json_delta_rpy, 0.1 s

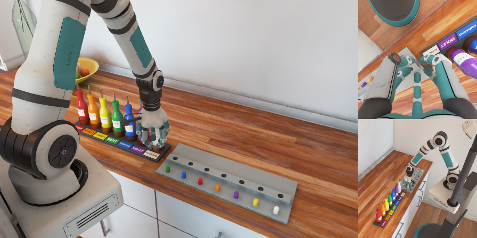R 446 143 119, 0 1 -100, 95 33 0, 31, tips 0 -24 146, 22 -7 147, 14 19 147, -14 19 147, -22 -7 147. Base. Camera -40 -514 774, 56 60 -57, 73 -69 -1

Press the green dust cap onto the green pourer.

{"arm": {"position": {"x": 1.7, "y": -18.7, "z": -13.9}}}
